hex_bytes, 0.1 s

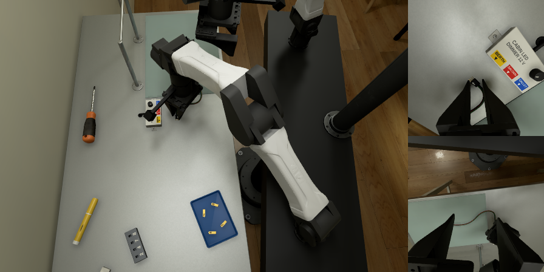R 84 552 501, -3 100 -3, -13 -4 -99, 75. L -78 734 370, 1 100 -2, -84 2 55, 22. Camera 1546, 1 93 38, 100 -1 0

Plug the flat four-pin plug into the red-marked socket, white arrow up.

8008008008008008001818187D57D780A8037D1B66
